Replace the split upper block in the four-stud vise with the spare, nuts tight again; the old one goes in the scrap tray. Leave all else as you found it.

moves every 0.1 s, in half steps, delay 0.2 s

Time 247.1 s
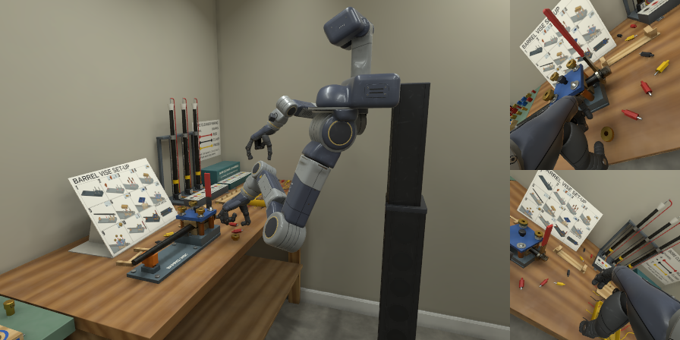C511 R504558600500600500407500537069t515505625i524589626m506589626r490540566l479539559e583515647 L479614542500600500598499483028t516483607i516424608m507456574r490459566l479461560e519588464

L501512497
hold
hold
L502516499
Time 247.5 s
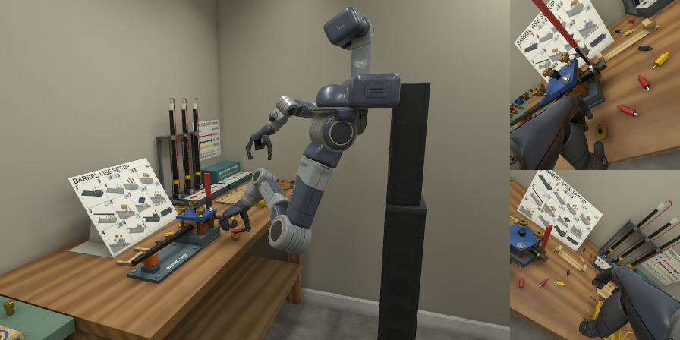C511 R504558600500600500407500537069t515505625i524589626m506589626r490540566l479539559e583515647 L479619543500600500598500483028t516483607i516424608m507456574r490459566l479461560e522589463

L502534499
L501532497
L501522497
L501512497
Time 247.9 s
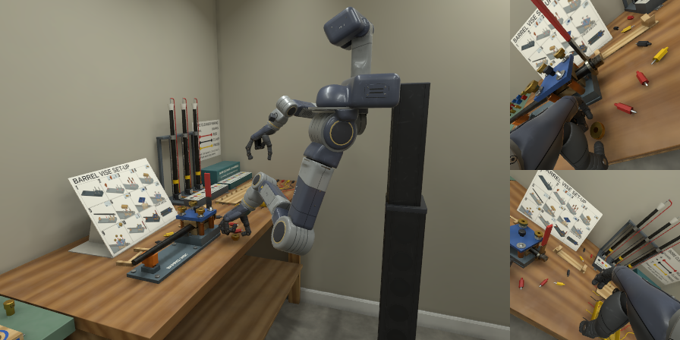C511 R504558600500600500407500537069t515505625i524589626m506589626r490540566l479539559e583515647 L480624543501600500598499483028t516483607i516424608m507456574r490459566l479461560e524590463

hold
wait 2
Lt500494499i500505500
hold
Li501505500
